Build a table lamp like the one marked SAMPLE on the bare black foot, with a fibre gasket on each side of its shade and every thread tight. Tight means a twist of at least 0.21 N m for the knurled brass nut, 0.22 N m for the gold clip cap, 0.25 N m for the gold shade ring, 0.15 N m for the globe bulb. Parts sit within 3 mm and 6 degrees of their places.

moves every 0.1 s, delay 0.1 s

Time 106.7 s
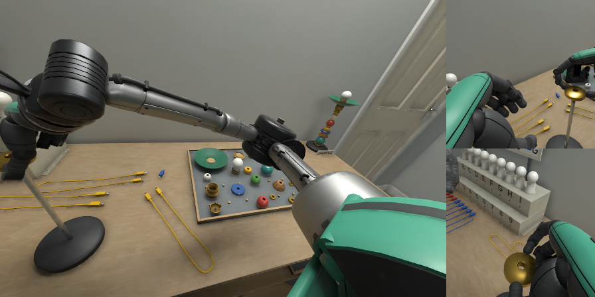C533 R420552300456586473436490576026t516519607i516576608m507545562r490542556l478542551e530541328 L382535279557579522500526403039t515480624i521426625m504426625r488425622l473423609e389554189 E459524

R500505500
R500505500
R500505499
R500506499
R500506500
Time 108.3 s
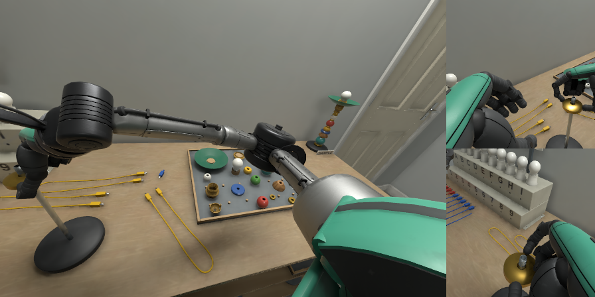C533 R420565300456586474436490576026t517518607i516575608m507545562r489543556l478542551e533548328 L382535279557579522500526403039t515480624i521426625m504426625r488425622l473423609e389554189 E459524

R500541500
R499541500e506517497
R499541500e506516496
R499541500e505517495
R499542500e504518495
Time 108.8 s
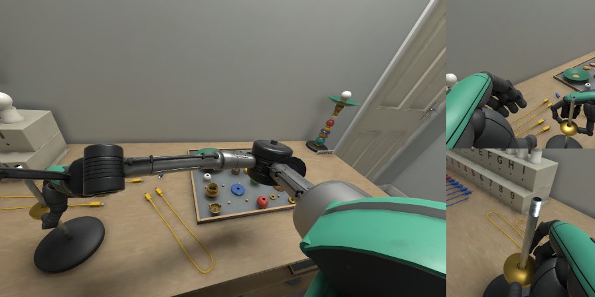C533 R420587300456586474436491576027t517518607i516575608m507545562r489543556l478542551e535558326 L382535279557579522500526403039t515480624i521426625m504426625r488425622l473423609e389554189 E459524

R499541500e504518495
R499540500e503518494
R499537500500500501500e502516494
R499529500
R498519500
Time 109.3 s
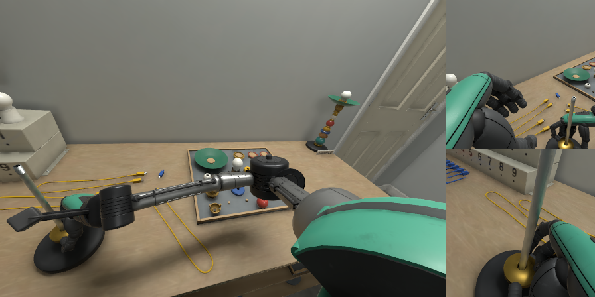C533 R420607300456586474436490576027t517518607i516575607m507545562r489543556l478542551e537565323 L382535279557579522500526403039t515480624i521426625m504426625r488425622l473423609e389554189 E459524

R498509500
hold
hold
R500500500
hold
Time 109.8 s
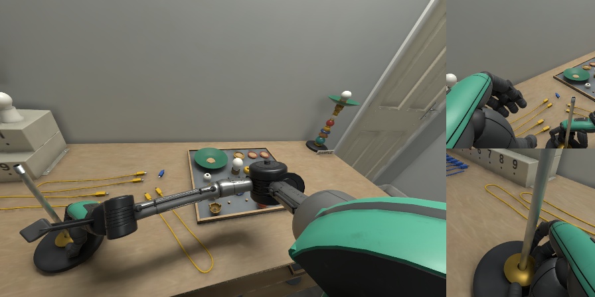C533 R420612300455586474436490576027t517518607i516575607m507545562r489543556l478542551e537568322 L382535279557579522500526403039t515480624i521426625m504426625r488425622l473423609e389554189 E459524

hold
hold
R500500500
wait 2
R500499500
hold
Rt500503499i500498499
Rt500499500i500501500
Rt499499500
Rt499498501i500502500
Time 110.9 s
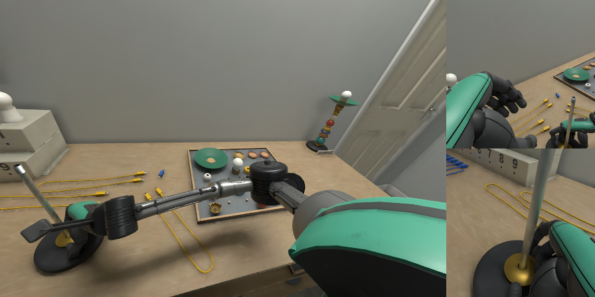C533 R420612300455586474436490576027t517517607i516575607m507545562r489543556l478542551e537568322 L382535279557579522500526403039t515480624i521426625m504426625r488425622l473423609e389554189 E459524

Rt500497501i500503500
Rt500496503i499505503m500500501
Rt499495506i499506507m500499505r500498504l500499501
Rm500498507r500499504l501498505
Rt497497504m500498508r501498507l501499504
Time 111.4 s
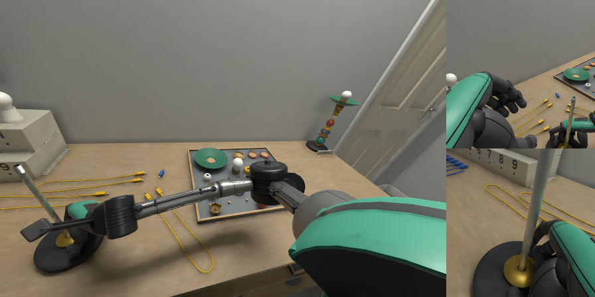C533 R420611300455586474436490576034t516514611i515582613m507544565r490542558l478541551e537568322 L382535279557579522500526403039t515480624i521426625m504426625r488425622l473423609e389554189 E459524

Rm500500506l501499506
Rt497495502m500501504r500499505
Rm500501503r500500502l500499504
R505499503t499494502r500500502l500500502
R513491510t499493501
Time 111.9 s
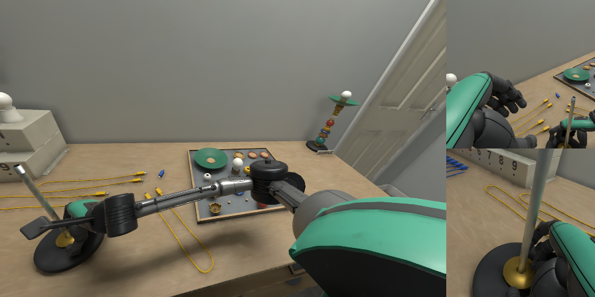C533 R421611300456586473436490576035t515513614i515583614m507544574r490540565l478539559e538567323 L382535279557579522500526403039t515480624i521426625m504426625r488425622l473423609e389554189 E459524

R520486517
R523486519500500500500t500500499
R517491514t501503499
R507496506
R501499501
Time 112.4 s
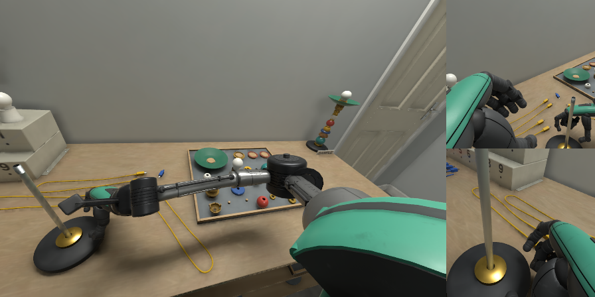C534 R429605307456586474436490576038t515510613i515583614m507544574r490540566l478539559e547563325 L382535279557579522500526403039t515480624i521426625m504426625r488425622l473423609e389554189 E459524

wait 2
Rt500499501i499501501
Rt501495506i499507507
Rt501487510i499515510
Rt500482509i501516508
Rt498484504i501511503
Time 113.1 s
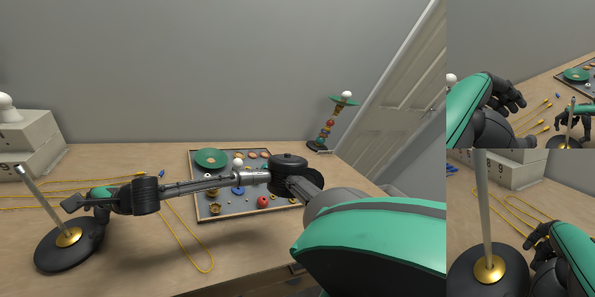C533 R429605308456586474436491576048t516505619i514592622m507544574r490540566l478539559e548562325 L382535279557579522500526403039t515480624i521426625m504426625r488425622l473423609e389554189 E459524

Rt500491500i501507499
Rt500496499
hold
hold
R502498501i499500500
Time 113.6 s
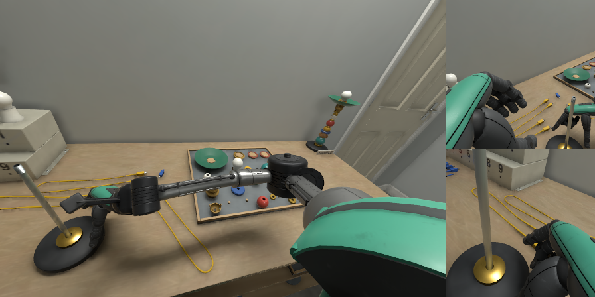C534 R429605308456586474436491576069t515488623i515602625m507544574r490540566l478539559e548562325 L382535279557579522500526403039t515480624i521426625m504426625r488425622l473423609e389554189 E459524

R508487504t500505501i500495500e508489503
R517475509t500511501i500489500e517481505
R528470515500500499500t500512501i500489500
R536471520500500498500t500512500i500496500
R542476524t500505500i500497500
